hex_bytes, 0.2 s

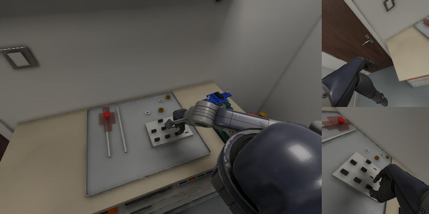R 78 532 409, -1 100 1, -33 -1 94, 10, tips 15 29 124, 15 65 125, 6 43 74, -10 40 66, -21 39 60. L -562 260 -60, 0 100 0, 56 0 -83, 96, tips 15 12 123, 21 -106 124, 4 -106 125, -13 -107 122, -28 -104 102. Base. Head -34 44. Camera 606, 0 70 72, 100 0 0

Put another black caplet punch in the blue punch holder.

7FD7FA85F8028007E4E46800800800800800800800800800800800800800800800800800800800800800000800800800800800800800800800800800800800800800800800800800800
